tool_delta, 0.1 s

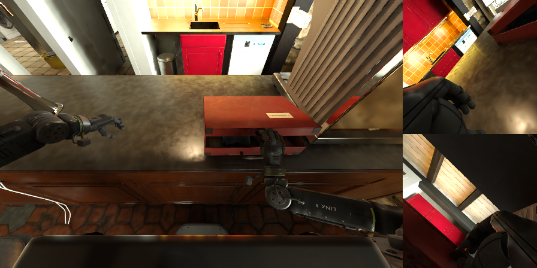R 220 389 299, 0 23 97, 0 -97 23, 13, tips 12 26 104, 18 52 106, 3 52 105, -10 53 102, -23 54 92. L -341 423 340, 7 98 16, -41 17 -90, 32, tips 13 -17 105, 17 -62 105, 3 -62 105, -10 -62 102, -23 -64 92. Base. Head 0 52. Camera 556, 0 79 62, 100 0 0

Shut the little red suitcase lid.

R500477498500500500498t501502500i500500500m500501500r500500500l500500500 L500500500500500500499t500501500i500500500m500499500l500500500 B500500500
